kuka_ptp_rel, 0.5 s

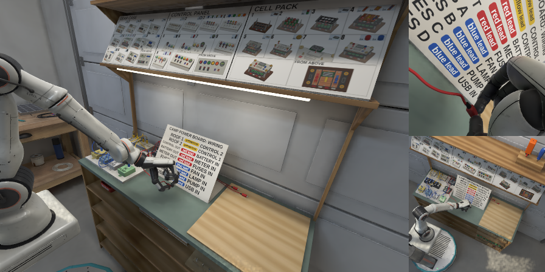R joints 21 5 138 61 -29 -69, 519 -280 74, 0 -55 -83, 96 -24 16, 0, tips 24 52 155, 26 78 157, 9 64 89, -15 61 79, -31 60 72. Torso joints 489. Base. Camera 6 -764 662, 77 49 -40, 56 -83 6

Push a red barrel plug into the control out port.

PTP_REL {A1 0.41, A2 9.92, A3 -3.43, A4 -3.94, A5 0.93, A6 -4.37}
GRIP(0.6)
